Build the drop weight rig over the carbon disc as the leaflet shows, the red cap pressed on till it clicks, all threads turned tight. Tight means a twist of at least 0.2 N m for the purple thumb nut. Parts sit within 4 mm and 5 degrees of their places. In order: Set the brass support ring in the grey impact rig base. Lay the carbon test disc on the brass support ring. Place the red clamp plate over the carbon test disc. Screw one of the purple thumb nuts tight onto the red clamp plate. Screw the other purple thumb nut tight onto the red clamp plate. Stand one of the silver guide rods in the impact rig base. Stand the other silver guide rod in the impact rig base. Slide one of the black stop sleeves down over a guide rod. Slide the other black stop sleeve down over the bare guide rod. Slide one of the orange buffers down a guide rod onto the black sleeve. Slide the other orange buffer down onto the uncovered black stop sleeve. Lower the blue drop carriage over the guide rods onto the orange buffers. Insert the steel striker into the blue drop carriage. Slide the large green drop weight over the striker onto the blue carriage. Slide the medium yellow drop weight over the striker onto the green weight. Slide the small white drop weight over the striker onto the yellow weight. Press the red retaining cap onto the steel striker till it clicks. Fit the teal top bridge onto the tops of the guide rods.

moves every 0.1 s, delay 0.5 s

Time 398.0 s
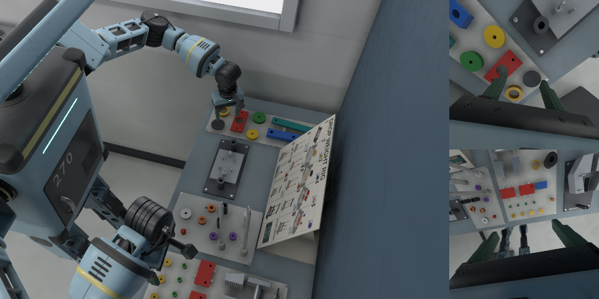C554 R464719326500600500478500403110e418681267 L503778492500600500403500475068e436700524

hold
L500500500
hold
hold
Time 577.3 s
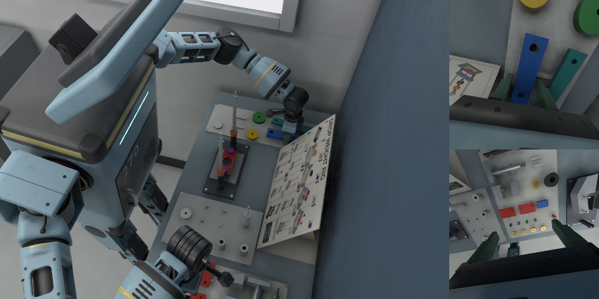C554 R483734317500600499473500404110e431685261 L563793473500600500527500596046e502708509

L501482500
L501471500e500484510
L500465500
L500469500
L500478500
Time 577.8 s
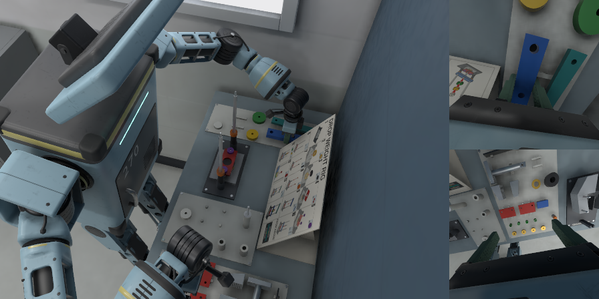C554 R483734317500600499473500404110e431686261 L563793473499600501527499596034e502708508

L500490500
L500496500
R500500500
L500499500
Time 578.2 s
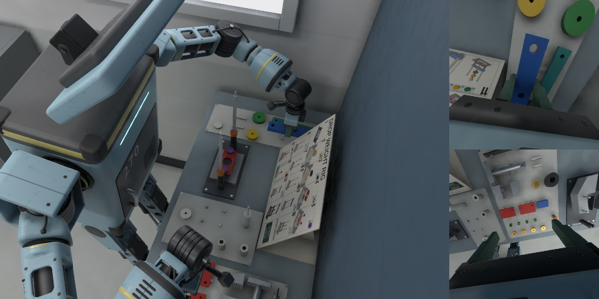C554 R483734317500600499473500404110e431686261 L563780473500600501527499596034e502703512

hold
B496495506
B489487516
L498498499500500499500 B483479527
B478473534
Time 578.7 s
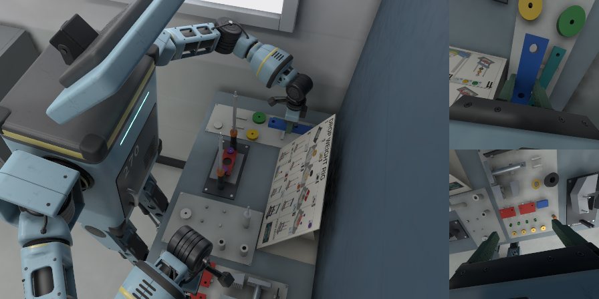C554 R483734317500600499473500404110e431686261 L563777473499600501527500596034e502700513

B476469538
B477470537
B480474532
B486482523
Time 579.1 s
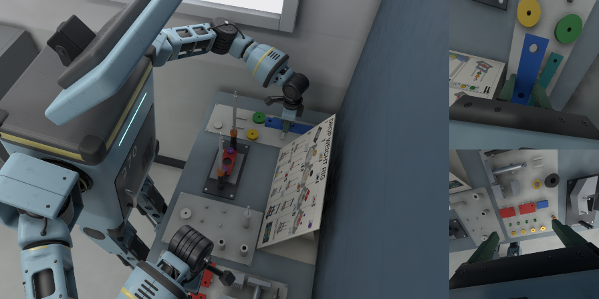C554 R483734317500600499476499403110e432686259 L558777475499600501524500597034e497700513

B493490513
hold
hold
hold
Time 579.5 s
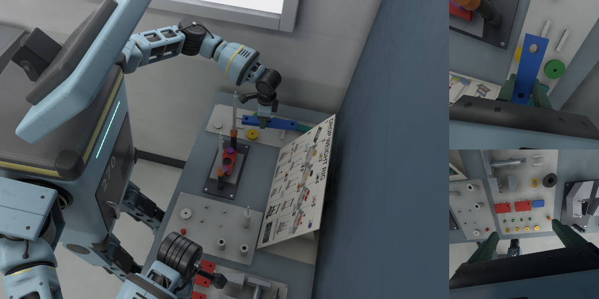C554 R478734313500600500487500401110e434686252 L536776479500600501514499599034e472700511

hold
hold
hold
hold
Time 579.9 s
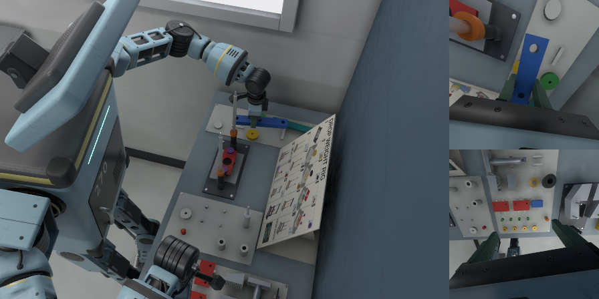C554 R478734312500600500490500400110e436686248 L530777480500600501510499599034e462700509

L500498500
L499490500500497500500
L499479500500493500500
L498465501500489500500
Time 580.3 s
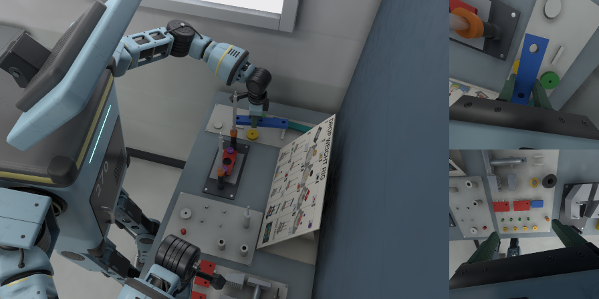C554 R478734312500600500490500400110e436686248 L530777480500600501511499599034e462700509

L495456502500485499500
L492450504500483499500
L488448505500482500500
L486447506500482500500
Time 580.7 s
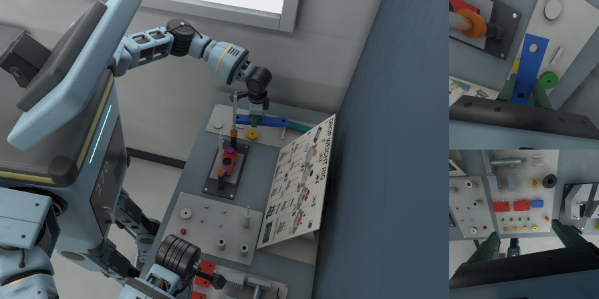C554 R478734312500600500490500400110e436686248 L530773480499600501506499600034e462699510

L484448506500482500500
L481448504499481500500
L480448501499481500500
L481449497500482501500e493482506
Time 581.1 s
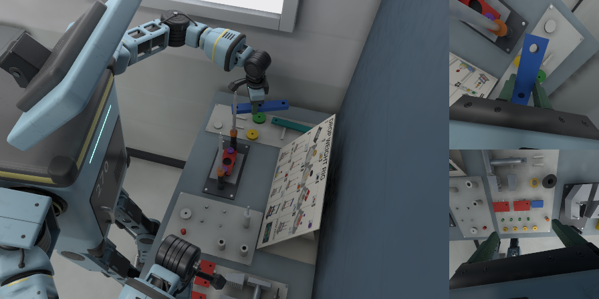C554 R478734312500600500490500400110e436686248 L527755481500600501485499599034e459694514

L483449492500482501500
L486452484500481500500
L488457476500481500500
L492468467500482500500
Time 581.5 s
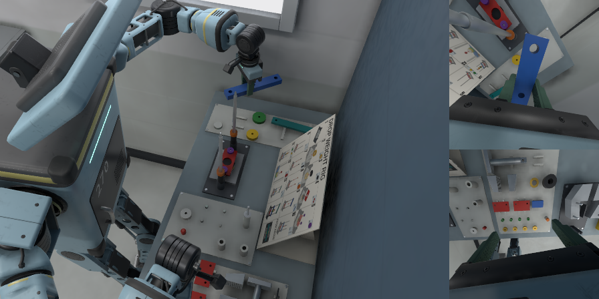C554 R478734313500600500490500400110e436686248 L519731483500600500455500589034e452685520

L495478459500482500500e522489486
L499492454500482500500e524489484
L501501453500481500500e524489482
L501509460500483500500e521494483
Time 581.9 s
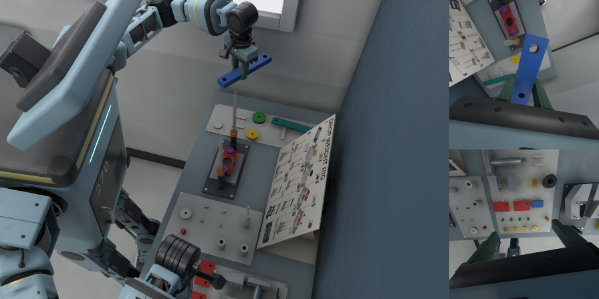C554 R478734313500600499490500400110e436686248 L513713479500600500434500575034e451680521

L502508467499484500500e517498485
L502510476499485500500
L502508483500486500500
L501509489500490500500
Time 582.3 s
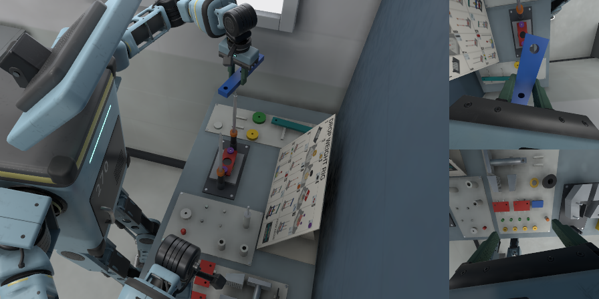C554 R478734312500600499490499400110e436686248 L511706461500600500416500555034e460676515

L500509494500495500500
L500506498
hold
hold
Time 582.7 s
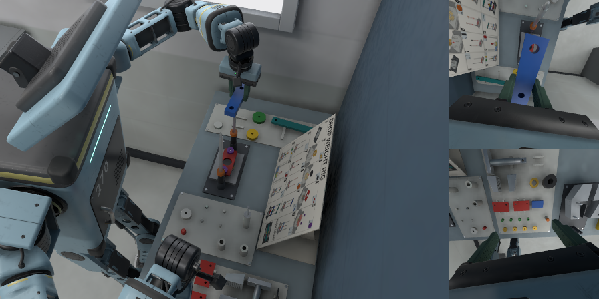C554 R478734312500600499490499400110e436686248 L512710448499600500405500531034e469675508

hold
hold
L495498495501499500500
L490498489
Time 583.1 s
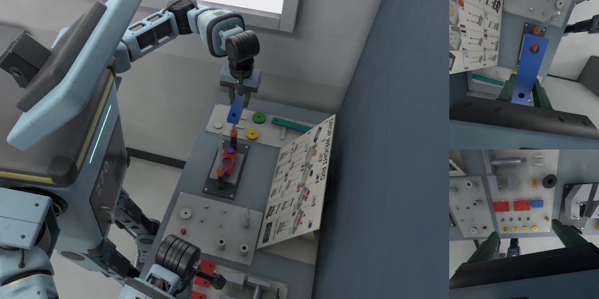C554 R478734313500600500490500400110e436686248 L512713446499600500404500527034e469676507

L484499481
L480499477
L482499479
L486500484
L492503491
L497507496
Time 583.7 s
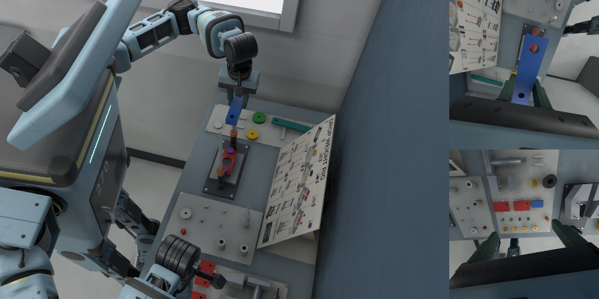C554 R478734313500600499490500400110e436686248 L510713444499600500403499526034e470676507

L499508499
L500507500
L500503500
hold
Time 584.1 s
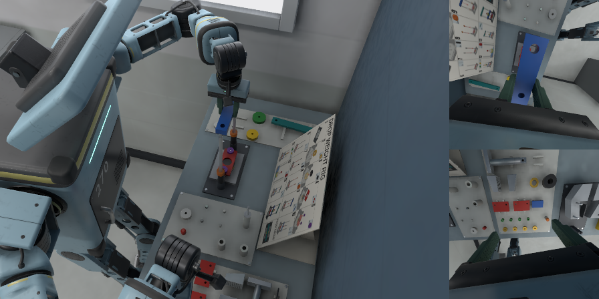C554 R478734312500600500490500400110e436686248 L503714435500600500403499526034e473677503

L500499500
hold
hold
L500501500
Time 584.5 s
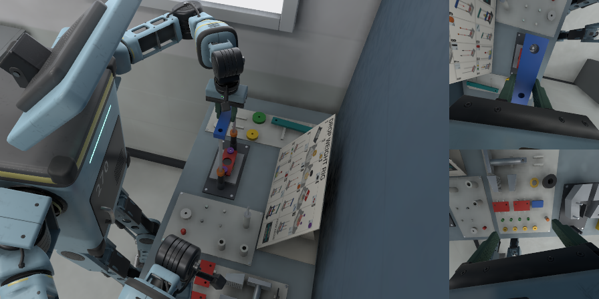C554 R478734313500600500490500400110e436686248 L502717434499600500403499526034e473678503

L500503500500501500500
L500504500
L500504500
L499505500
L499505500
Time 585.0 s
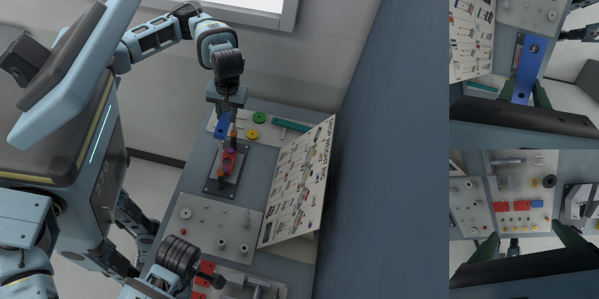C554 R478734312500600500490500400110e436686248 L502717434499600500403499526034e473678503

L500504500
hold
hold
hold
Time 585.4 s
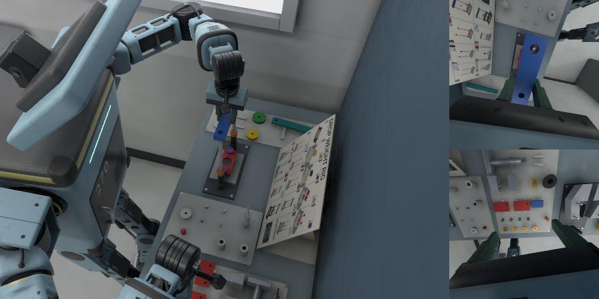C554 R478734312500600500490500400110e436686248 L502720434499600500404499527034e473679504

L500507500e498500502
L500517500e498504502
L500530500e497511502
L500540500e497517502
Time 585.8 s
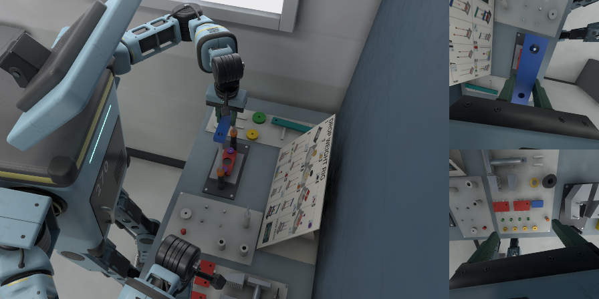C554 R478734312500600500490500400110e436686248 L502721434499600500404499527034e473680504

L500546500e496519502
L500549500e496520501
L500549500e497520499
L500549500e497520498
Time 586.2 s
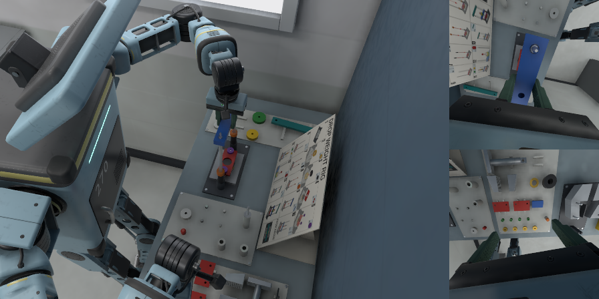C554 R478734312500600500490500400110e436685248 L502727434499600500404499527034e472681504

L500543500e498518497
L500533500500500499500e498513498
L499523500
L499514500500500500510
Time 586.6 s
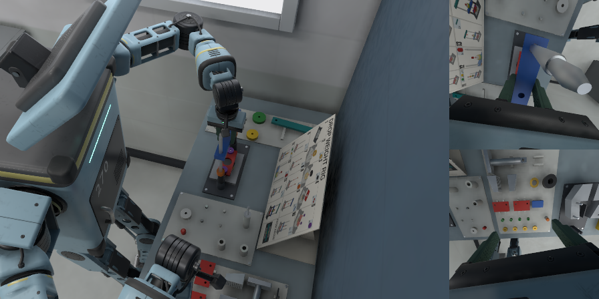C554 R478734313500600500490500400110e436685248 L502747434499600500404499527034e471689504

L501505500500500500508
hold
hold
hold
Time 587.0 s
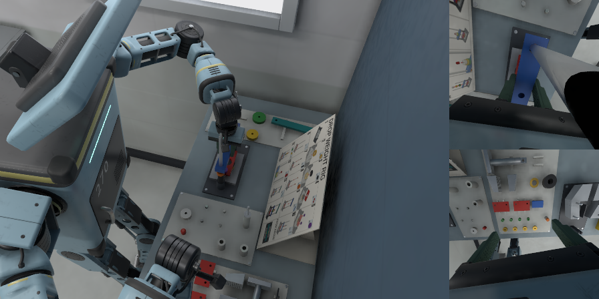C554 R478734312500600500490500400110e436686248 L502766434499600500404499527034e470698503

hold
hold
hold
hold
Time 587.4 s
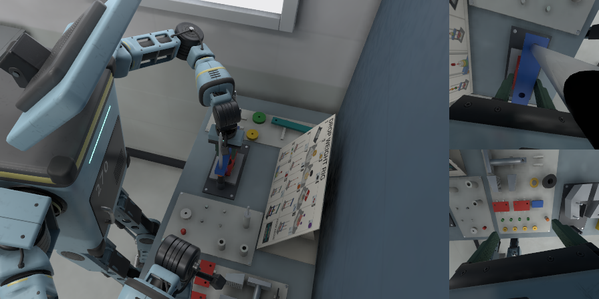C554 R478734312500600500490500400110e436686248 L502767434499600500404500527042e470698503

hold
hold
hold
hold
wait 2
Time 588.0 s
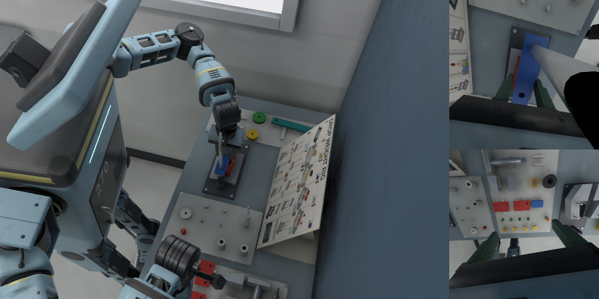C554 R478734312500600500490500400110e436686248 L502767434499600500404499527042e470698503

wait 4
L500491500
L501481501501499499500
L505468504504495499500
L510460507507491499500
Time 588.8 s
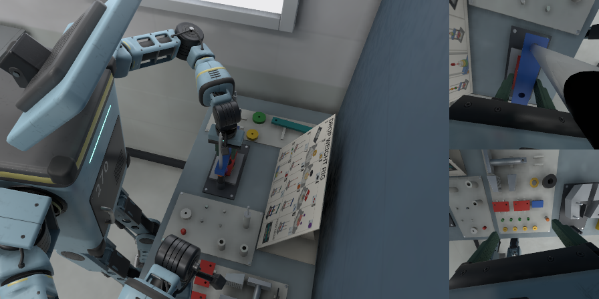C554 R478734312500600500490500400110e436686248 L502767434499600500404499527042e470698503

L517454507509488498500
L522455503510486499480
L527459493510485499500
L530465481509484500500e530476462
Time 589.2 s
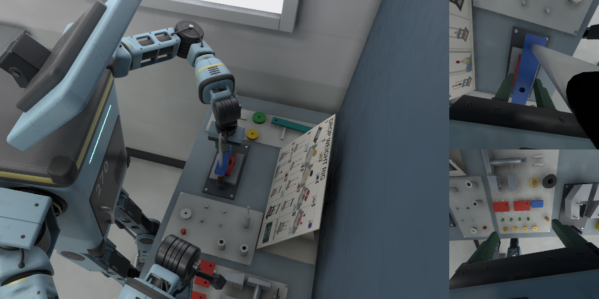C554 R478734312500600500490500400110e436686248 L503762435500600501403500526042e470697503

L527477468508484501500e532469452
L522487459509484501500e530471443
L512500453510484501500e525479438
L504508451509485501500e519484435
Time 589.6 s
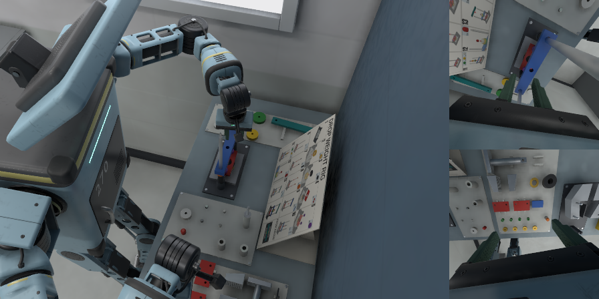C554 R478734313500600499490499400110e436686248 L512741436501599516400500504022e478688496

L498515451509486502500e513494436
L496518452508486502500e507505436
L494524453507486502500e502517439
L495525455506486502500e497521441
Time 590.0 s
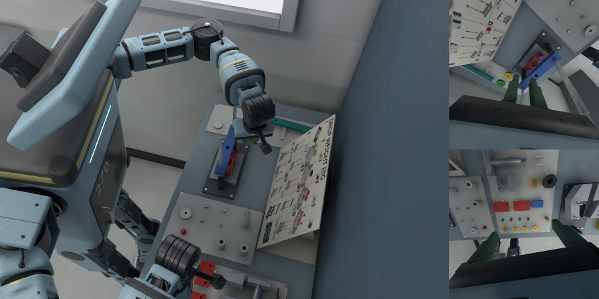C554 R478734312500600499490499400110e436686248 L521734420493596529402499480022e490676473

L496529460505487502500e493523445
L498528465503489502500
L499521474501492501500
L500514484501495500500
